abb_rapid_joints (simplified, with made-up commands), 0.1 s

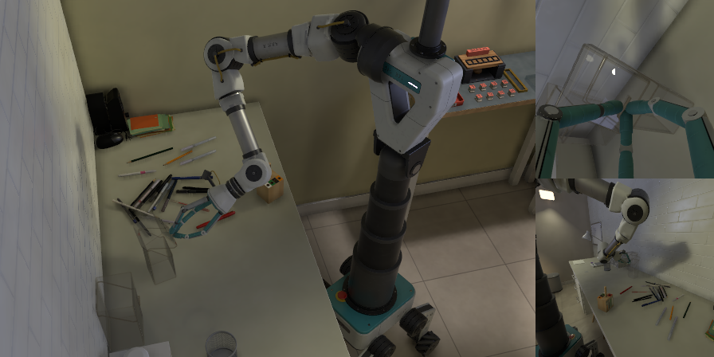R joints 61 56 -120 112 -18 -76 -54, 580 -301 165, 83 -26 -50, -48 15 -87, 2, tips 0 -9 199, 6 4 199, -4 4 199. Torso joints 495. Base. Camera 1093 722 1554, -44 -53 -72, -77 64 0
MoveAbsJ [61.1,55.9,-120.1,112.4,-18.2,-75.5,-53.9], v10, fine, tool0;
g_MoveTo 1.8;
Set_thumb [0.0,-8.8,199.3];
Set_index [6.1,4.4,198.7];
Set_middle [-3.7,4.2,199.1];
Set_torso [495.3];
Set_base [0.0,0.0,0.0];

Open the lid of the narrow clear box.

MoveAbsJ [69.5,59.7,-118.6,119.8,0.4,-70.1,-64.4], v400, fine, tool0;
g_MoveTo 0.0;
Set_thumb [0.0,-2.2,197.0];
Set_index [-0.4,-0.4,195.9];
Set_middle [3.2,-1.9,195.9];
Set_base [-0.1,0.1,0.0];
